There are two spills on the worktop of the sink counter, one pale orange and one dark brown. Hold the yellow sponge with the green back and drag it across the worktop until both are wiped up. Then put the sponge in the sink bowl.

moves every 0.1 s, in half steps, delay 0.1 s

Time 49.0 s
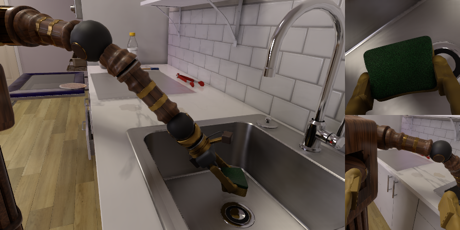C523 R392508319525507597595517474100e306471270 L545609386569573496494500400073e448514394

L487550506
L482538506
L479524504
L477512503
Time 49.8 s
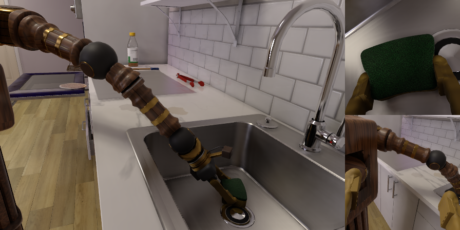C523 R392508319525507597595517474100e306471270 L546618387568573496494500400073e450526400

hold
hold
L476498497
hold
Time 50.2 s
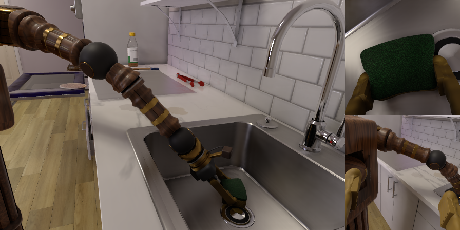C523 R392508319525507597595517474100e306471270 L546618387568573496494500400073e450526400

hold
hold
hold
L477500500500500500527
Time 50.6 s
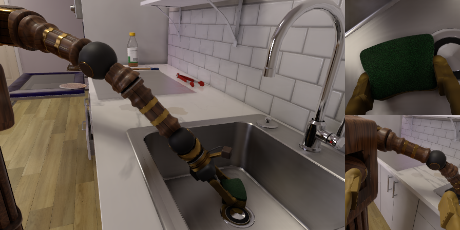C523 R392508319525507597595517474100e306471270 L546618386568573496494500400073e449526400

hold
hold
L479498499
hold
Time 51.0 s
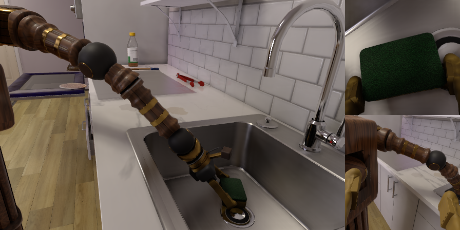C523 R392508319525507597595517474100e306471270 L546619386568573496494500400100e449527399

hold
L475494499
L469488500
L463476499
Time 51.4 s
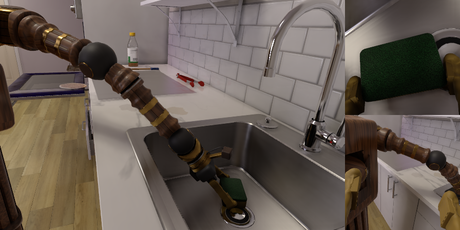C523 R392508320525507597595517474100e306471270 L546618386568573496494500400100e449527399

L460460501
L460438501499502497500
L460416504499502495500
L463396503500500493500
